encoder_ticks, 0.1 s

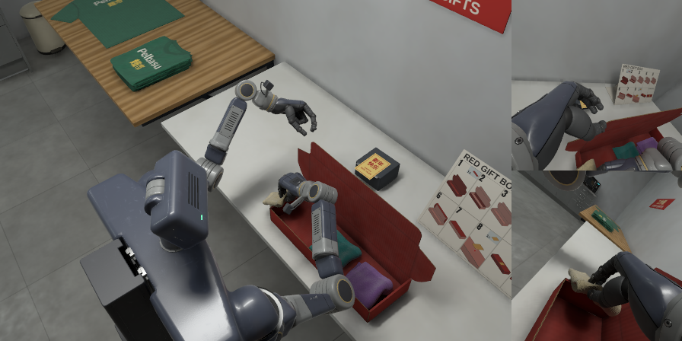R joints -8 58 -55 58 82 -55 -48, 489 222 123, 0 31 -95, 1 95 31, 6, tips 15 32 125, 24 52 126, 6 54 126, -11 43 56, -22 42 51. L joints 37 63 -17 68 72 -89 22, 616 254 333, -1 -82 -57, -100 0 2, 20, tips 15 -29 124, 24 -64 125, 6 -65 125, -10 -40 66, -21 -39 59. Torso joints 581. Base. Camera -102 -600 1382, 34 58 -74, 81 -58 -7
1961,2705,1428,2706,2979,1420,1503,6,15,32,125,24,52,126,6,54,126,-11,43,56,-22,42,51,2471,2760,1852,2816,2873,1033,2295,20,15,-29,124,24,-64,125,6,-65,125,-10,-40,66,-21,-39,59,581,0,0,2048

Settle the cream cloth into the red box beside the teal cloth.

1995,2687,1437,2706,2990,1398,1459,0,16,53,119,22,43,123,6,45,122,-11,43,55,-22,42,51,2471,2760,1852,2816,2873,1033,2295,20,15,-29,124,24,-64,126,6,-65,126,-10,-40,66,-21,-40,59,581,0,0,2048
